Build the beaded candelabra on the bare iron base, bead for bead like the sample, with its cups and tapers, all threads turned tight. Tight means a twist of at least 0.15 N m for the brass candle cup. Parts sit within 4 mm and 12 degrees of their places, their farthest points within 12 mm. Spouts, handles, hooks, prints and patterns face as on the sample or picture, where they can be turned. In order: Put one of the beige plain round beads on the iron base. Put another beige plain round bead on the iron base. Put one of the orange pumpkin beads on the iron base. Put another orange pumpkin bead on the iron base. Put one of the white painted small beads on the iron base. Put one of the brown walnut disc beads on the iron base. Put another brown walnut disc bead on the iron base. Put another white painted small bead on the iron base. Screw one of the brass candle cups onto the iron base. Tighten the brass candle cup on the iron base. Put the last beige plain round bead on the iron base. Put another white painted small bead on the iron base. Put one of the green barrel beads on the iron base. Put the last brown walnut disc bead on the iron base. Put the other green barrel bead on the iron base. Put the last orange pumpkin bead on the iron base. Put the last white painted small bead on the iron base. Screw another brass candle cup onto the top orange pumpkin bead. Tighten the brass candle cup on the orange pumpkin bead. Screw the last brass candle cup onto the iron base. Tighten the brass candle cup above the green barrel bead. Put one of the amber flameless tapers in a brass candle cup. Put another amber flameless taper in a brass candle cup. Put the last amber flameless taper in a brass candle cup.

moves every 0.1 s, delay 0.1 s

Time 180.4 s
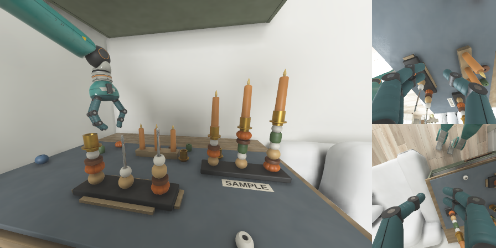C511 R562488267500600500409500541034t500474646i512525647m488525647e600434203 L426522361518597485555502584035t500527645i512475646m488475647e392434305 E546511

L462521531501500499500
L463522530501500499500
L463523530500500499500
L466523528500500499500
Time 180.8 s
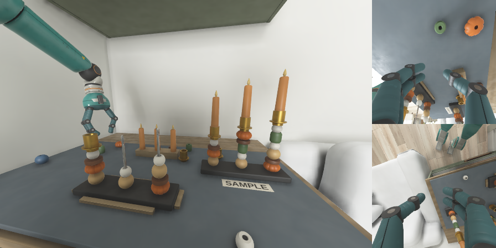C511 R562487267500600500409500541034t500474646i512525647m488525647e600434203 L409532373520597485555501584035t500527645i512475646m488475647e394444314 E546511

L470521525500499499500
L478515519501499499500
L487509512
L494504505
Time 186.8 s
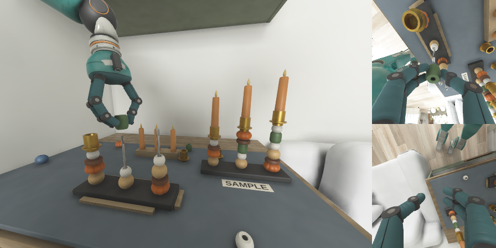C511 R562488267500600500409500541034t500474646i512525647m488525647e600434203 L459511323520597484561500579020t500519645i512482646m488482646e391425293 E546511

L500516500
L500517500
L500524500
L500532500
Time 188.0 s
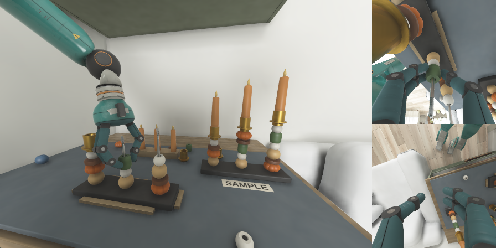C511 R562488267500600500409500541034t500474646i512525647m488525647e600434203 L459535323520597484561500579023t500521645i512481646m488480647e395432306 E546511

Lt500503500i500496500m500497500
Li500497500
Lt500502500m500497500
Li500498501m500498500
Lt500501500
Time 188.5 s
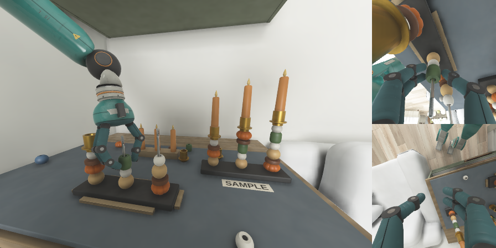C511 R562488267500600499409500541034t500474646i512525647m488525647e600434203 L459535323520597484561500579032t500525645i512476647m488476647e395432306 E546511

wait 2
Lt500503501i500497501m500497501
Lt500515504i500485503m500486503
Lt500532505i500469504m500469504
Lt500539501i500458500m500462500
Lt500534497m500464497
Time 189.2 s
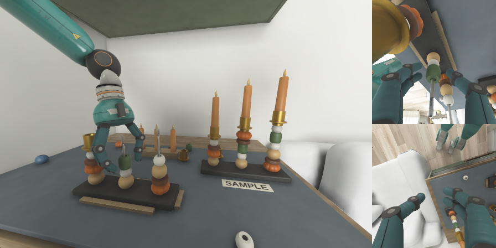C511 R562488267500600499409500541034t500474646i512525647m488525647e600434203 L459535323520597484561500579074t500546650i512455651m488456651e395432306 E546511

Li500478495m500477495
Lt500512496m500488497
hold
Lt500503499
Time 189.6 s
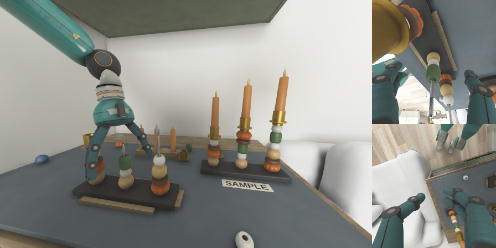C511 R562488267500600499409500541034t500474646i512525647m488525647e600434203 L459535323520597484561500579126t500574646i512428647m488427647e395432306 E546511

L500498502500501500500t500492500i500508500m500509500
L501495507501504501500t500487500i500512500m500512500
L503489517501509501500i500512500m500511500
L506481527502515501500t500491499i500511499m500510499
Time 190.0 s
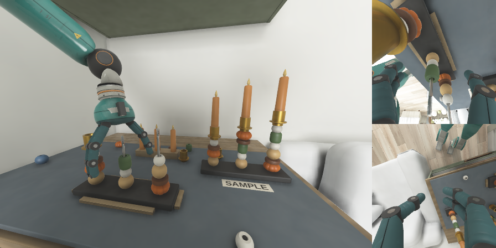C511 R562488267500600500409500541034t500474646i512525647m488525647e600434203 L459534325519597484564500577112t500565646i512436647m488436647e395433307 E546511

L507476536502519502500t500493500i500511500m500511500
L508473541503522503500t500494500i500512500m500511500
L510474544504524502500t500494500i500513499m500512500
L512478546504524502500t500494500i500512495m500511497
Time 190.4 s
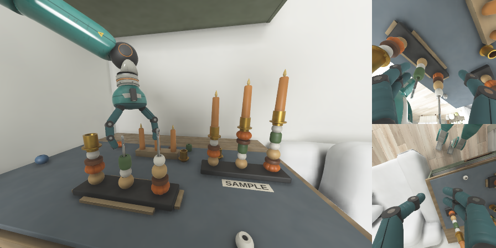C511 R562488267500600500409500541034t500474646i512525647m488525647e600434203 L462523341511598483584500555091t500557646i512450647m488448647e397441315 E546511

L513484548504524502500t500493500i500512490m500511493
L514489549504524501500t500492500i500512486m500513487
L516494549504525501500t500491497i500504494m500511487e528536529
L517499549505525501500t500490493i500503493m500504493
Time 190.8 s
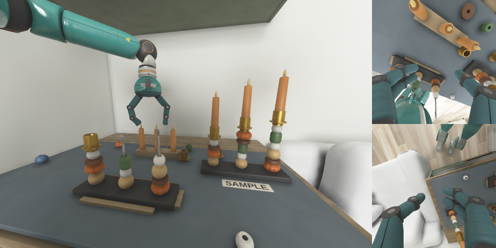C511 R562488267500600500409500541034t500474646i512525647m488525647e600434203 L467516362504599485598499522066t500548646i512466635m488465637e406457328 E546511

L518508547506526500500t500491490i500502497m500502496
L518519543506528500500t500490488
L516532536506529500500t500496494i500501499m500501498
L515541529506529499500t500498495
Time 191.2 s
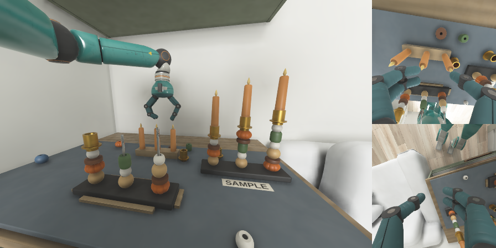C511 R562487267500600500409500541034t500474646i512525647m488525647e600434203 L474521381499600491598500482050t500535634i512468631m488469631e420469337 E546511

L512544522506527498500t500499497
L510544515505524498500t500498500i500501499m500501499
L507537509504519498500t500496501i500504499m500504499
L505525505502512498500t500499499i500499500m500499500
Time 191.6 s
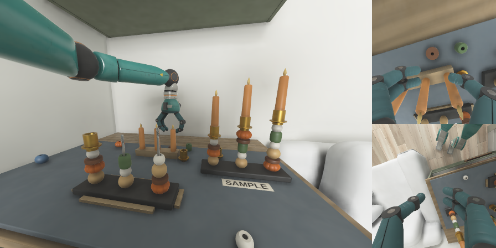C511 R562487267500600500409500541034t500474646i512525647m488525647e600434203 L479539390499600498584500447047t500533631i512469630m488469630e426478339 E546511

L502514502501506499500m500499501
hold
L500501500501501500500i500499500
hold
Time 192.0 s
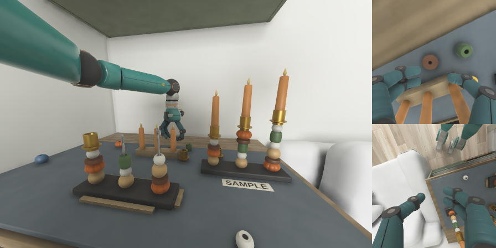C511 R562487267500600500409500541034t500474646i512525647m488525647e600434203 L480545391500600499580500439047t500533630i512468631m488469631e426479339 E546511

hold
L499504502
L499509504
L499518505
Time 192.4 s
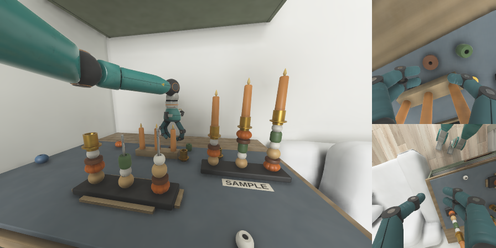C511 R562487267500600500409500541034t500474646i512525647m488525647e600434203 L480546391500600500579500439047t500533630i512468631m488469631e427480339 E546511

L500524506
L500524504
L500518502
L500513500
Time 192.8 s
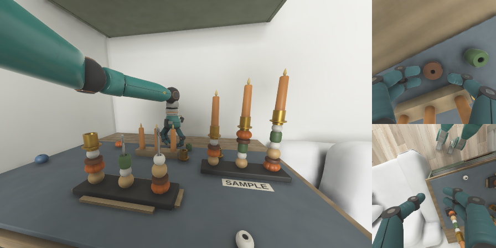C511 R562487267500600499409500541034t500474646i512525647m488525647e600434203 L479555393500600500579500439047t500533630i512468631m488469631e429485339 E546511

L499510500
L500506500
hold
hold
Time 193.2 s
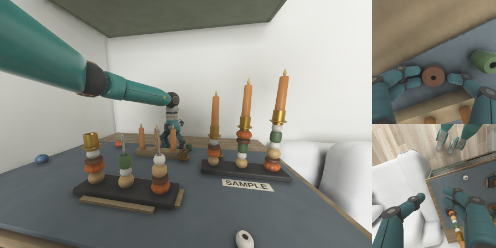C511 R562487267500600500409500541034t500474646i512525647m488525647e600434203 L479558393500600500579500439047t500533630i512469630m488469630e430486339 E546511

Lt500497500i500504500m500504500
Lt500489500i500512500m500512500
hold
Lt500499499i500499500m500499500
Lt500499498i500498499m500498499
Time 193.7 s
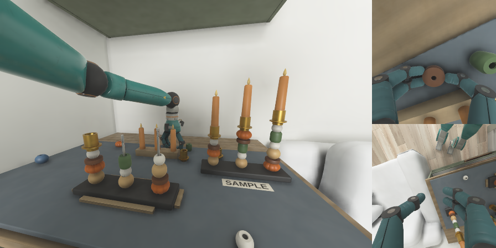C511 R562487267500600500409500541034t500474646i512525647m488525647e600434203 L479558393500600500579500439034t500527630i512476631m488476631e430486339 E546511

Li500499499
Lt500497499i500501500m500501500
Li500502500
Lm500502500
Lt500498500
hold
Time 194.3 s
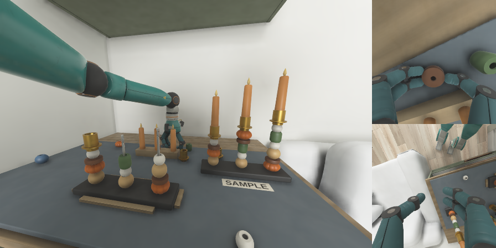C511 R562487267500600500409500541034t500474646i512525647m488525647e600434203 L479558393500600500579500439034t500526629i512475630m488475630e430486339 E546511

L500500500
L500495500
L500487500
L500473500
L500461500
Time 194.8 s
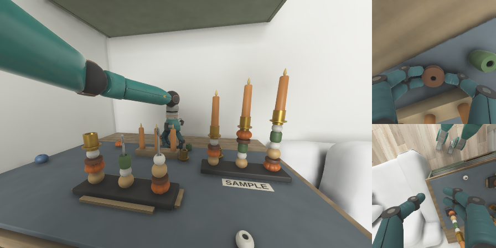C511 R562487267500600499409500541034t500474646i512525647m488525647e600434203 L479555393500600500579500439034t500526629i512474630m488475630e429483339 E546511

L500453499
L498451496
L496452488
L494453481
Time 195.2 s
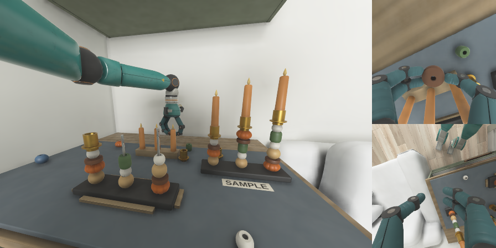C511 R562487267500600499409500541034t500474646i512525647m488525647e600434203 L479534392500600500579500439034t500526629i512474630m488475630e425474339 E546511

L491457474
L490462469
L489470466
L489478467
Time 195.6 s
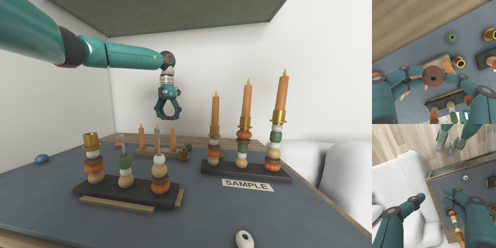C511 R562487267500600499409500541034t500474646i512525647m488525647e600434203 L475517380500600501579500439034t500526629i512474630m488475630e414463334 E546511

L491488474
L495496483
L498500492
hold
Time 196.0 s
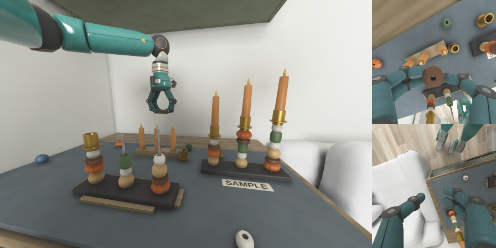C511 R562487267500600499409500541034t500474646i512525647m488525647e600434203 L472512370500600501579500439034t500526629i512474630m488475630e409458331 E546511

hold
B500499501
B503495508
B507488519
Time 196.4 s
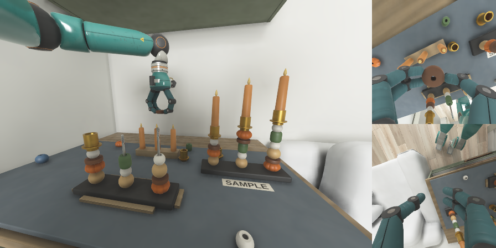C511 R562487267500600499409500541034t500474646i512525647m488525647e600434203 L472512370500600500579500439034t500526629i512474630m488475630e409458331 E546511

B511481528
B512480529
B509485522
B503493510
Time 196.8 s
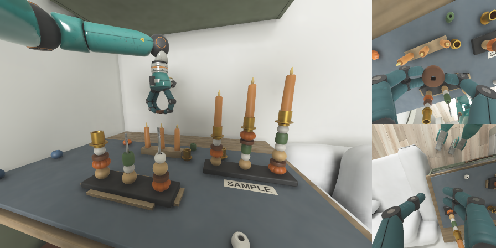C511 R562487267500600500409500541034t500474646i512525647m488525647e599434203 L472512370500600500579500439034t500526629i512474630m488475630e408458331 E546511

hold
hold
hold
hold
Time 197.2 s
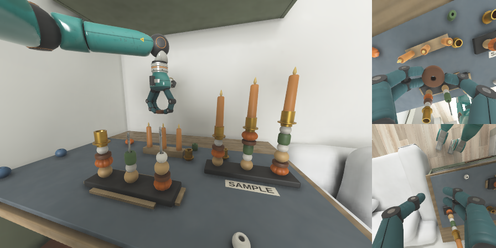C511 R562487267500600500409500541034t500474646i512525647m488525647e600434203 L472512370500600500579500439034t500526629i512474630m488475630e409458331 E546511

hold
hold
L499500499
L498499494500496500500
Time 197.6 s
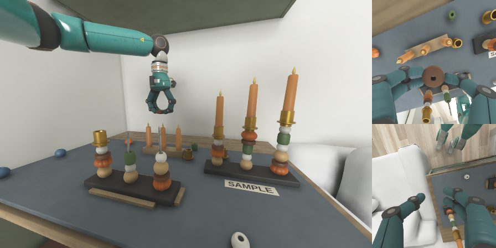C511 R562487267500600500409500541034t500474646i512525647m488525647e600434203 L472512370500600500579500439034t500526629i512474630m488475630e409458331 E546511

L497499487500491500500
L493497476500483500500
L489496465500476500500
L487494457500471500500
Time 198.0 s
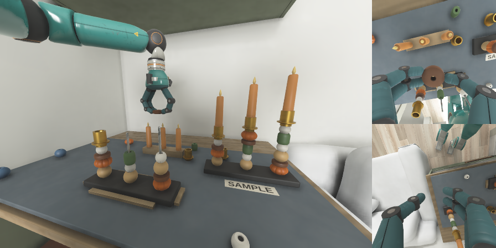C511 R562487267500600499409500541034t500474646i512525647m488525647e600434203 L470511360500600501591500460034t500526629i512474630m488475630e403452325 E546511

L486494453499468500500
L486494452499466500500
L486495452499467500500
L487495455499469500500
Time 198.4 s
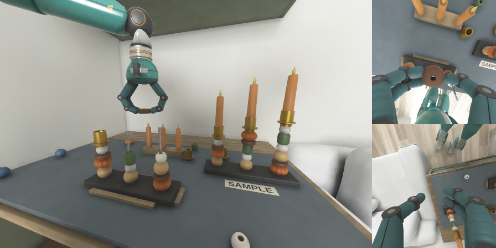C511 R562487267500600499409500541034t500474646i512525647m488525647e600434203 L464509339500600501600500506034t500526629i512474630m488475630e396437312 E546511

L489495460499472500500e490479472
L492496472499480500500
L495498483499488500500
L498499493499494500500
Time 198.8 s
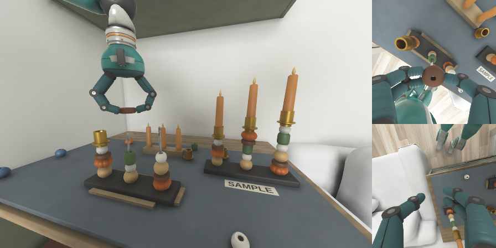C511 R562487267500600499409500541034t500474646i512525647m488525647e600434203 L461507326500600500593500537034t500526629i512474630m488475630e392430302 E546511

L500500498
hold
L500500500
L500500501
L500505501
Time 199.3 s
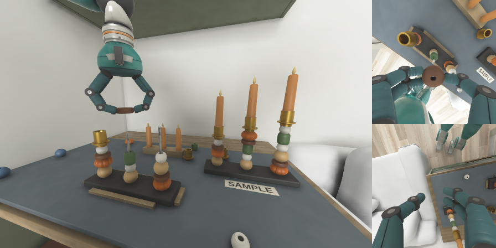C511 R562487267500600500409500541034t500474646i512525647m488525647e600434203 L461507326500600500592500538034t500526629i512474630m488475630e392430302 E546511

L500512502
L499520503
L499526503
L499523502
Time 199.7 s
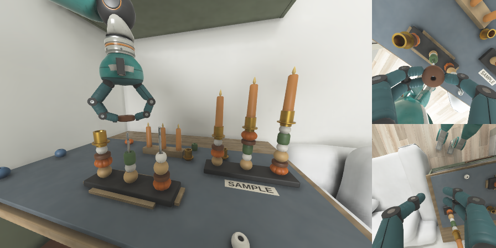C511 R562487267500600500409500541034t500474646i512525647m488525647e600434203 L460515327500600500592500538034t500526629i512474630m488475630e394432305 E546511

L499517501
L500515500
L500518500
L500523500
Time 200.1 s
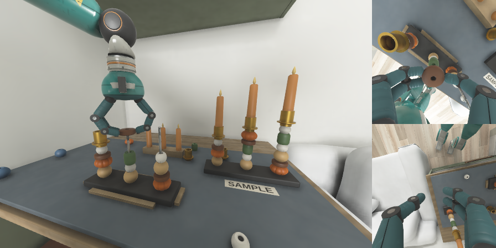C511 R562487267500600500409500541034t500474646i512525647m488525647e600434203 L460523327500600500592500538034t500526629i512474630m488475630e395434308 E546511

L500526500
L500522499
L500514500
L500506500t500499500i500501500m500501500
